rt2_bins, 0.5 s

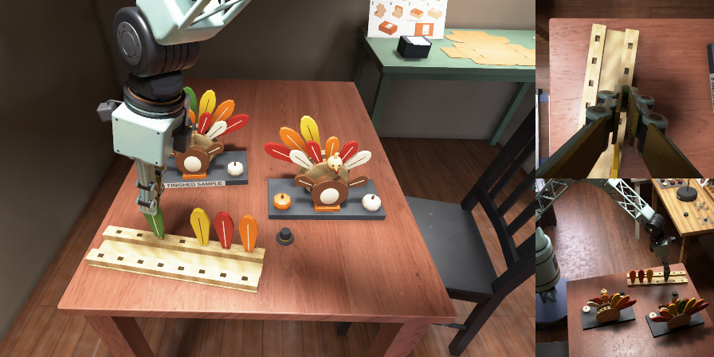R 848 -461 143, 26 -4 -97, -15 -99 0, 6. Base. Camera 608 4 616, 0 -76 -65, -100 -1 2

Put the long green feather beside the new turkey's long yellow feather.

0 84 106 189 128 128 131 255 128 128 128
